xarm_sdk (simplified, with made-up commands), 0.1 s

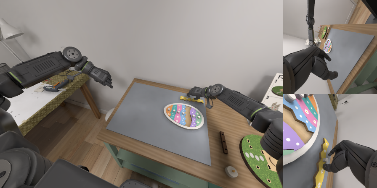R 716 -130 32, 43 -8 -90, 26 96 5, 17, tips 13 19 104, 13 61 105, 5 37 62, -8 34 55, -18 33 50. L 481 350 187, 38 -10 -92, 15 99 -5, 24, tips 13 -14 105, 13 -65 106, 5 -37 62, -8 -33 55, -18 -33 50. Base. Camera 131 29 561, 66 24 -71, 34 -94 0
right.set_servo_cartesian([716.1, -129.8, 31.9, 177.1, 26.0, 163.3])
right.set_gripper_position(175)
right.move_thumb(12.7, 19.5, 104.4)
right.move_index(12.5, 60.7, 105.0)
right.move_middle(5.4, 36.6, 62.2)
right.move_ring(-8.2, 33.7, 55.0)
right.move_little(-18.1, 32.9, 49.8)
left.set_servo_cartesian([480.8, 350.3, 186.7, -177.1, 22.8, 172.8])
left.set_gripper_position(257)
left.move_thumb(12.8, -13.8, 104.6)
left.move_index(12.6, -64.8, 105.6)
left.move_middle(5.5, -36.7, 62.2)
left.move_ring(-8.2, -33.5, 55.1)
left.move_little(-18.2, -32.9, 49.6)
base.move(0.0, 0.0, 0.0)

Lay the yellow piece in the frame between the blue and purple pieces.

right.set_servo_cartesian([715.9, -129.7, 28.7, 177.0, 26.0, 163.3])
right.set_gripper_position(116)
right.move_thumb(12.7, 23.5, 104.4)
right.move_index(12.5, 56.7, 105.0)
right.move_middle(5.4, 36.6, 62.3)
right.move_little(-18.0, 33.0, 49.9)
left.set_servo_cartesian([480.8, 350.5, 186.6, -177.0, 22.8, 172.8])
left.set_gripper_position(259)
left.move_thumb(12.7, -13.1, 104.1)
left.move_index(12.6, -64.7, 105.6)
left.move_middle(5.5, -36.7, 62.3)
left.move_ring(-8.2, -33.5, 55.2)
left.move_little(-17.9, -33.0, 49.1)
base.move(-0.2, -0.2, 0.0)
